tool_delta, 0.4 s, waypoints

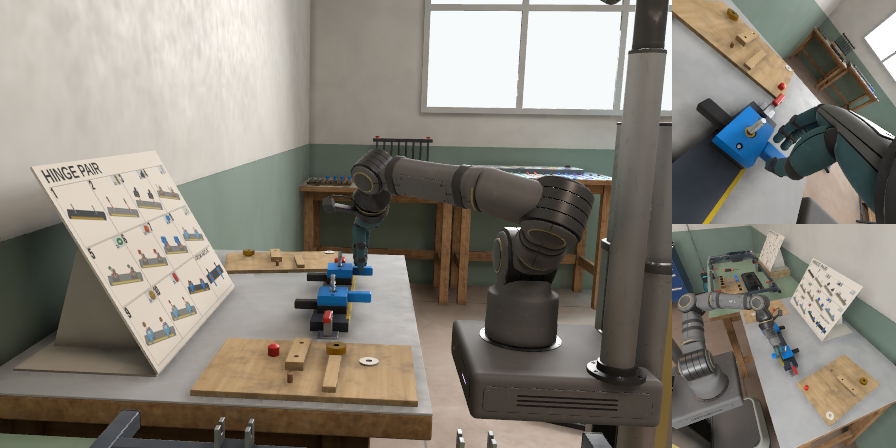R 52 272 1172, -3 100 1, 4 -1 100, 20, tips 12 23 105, 20 56 105, 5 56 106. Base. Camera 327, 0 17 99, 100 -2 0

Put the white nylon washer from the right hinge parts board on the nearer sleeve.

R501500462500500500508t501496500i500504500m500504500 B500500500
